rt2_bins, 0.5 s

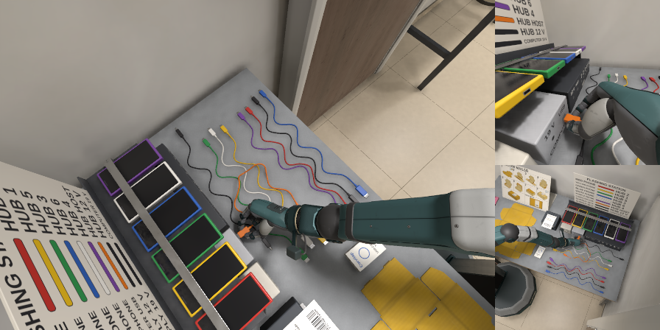R 612 483 39, 4 69 -73, 100 -7 -1, 3, tips 16 34 124, 16 59 125, 6 45 63. Base. Camera 552 484 719, 26 -17 -95, -66 -75 -5

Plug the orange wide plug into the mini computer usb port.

0 128 132 128 130 128 130 255 128 128 128 128 128 128 128 128 128 128 128 128
